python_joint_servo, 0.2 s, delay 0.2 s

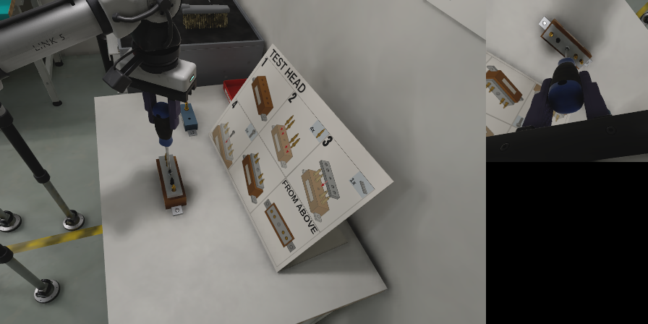R joints 73 105 -73 100 108 -103 -40, 687 -165 223, 0 0 -100, -95 32 -1, 31. Torso joints 617. Camera 764 -582 617, 13 63 -77, 99 -5 13
arm.servo_j([1.270, 1.841, -1.277, 1.747, 1.892, -1.801, -0.690])
arm.gripper.move(0.031)
torso.move(0.617)

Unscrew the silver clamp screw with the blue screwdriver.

arm.servo_j([1.268, 1.836, -1.282, 1.750, 1.884, -1.793, -1.668])
arm.gripper.move(0.022)
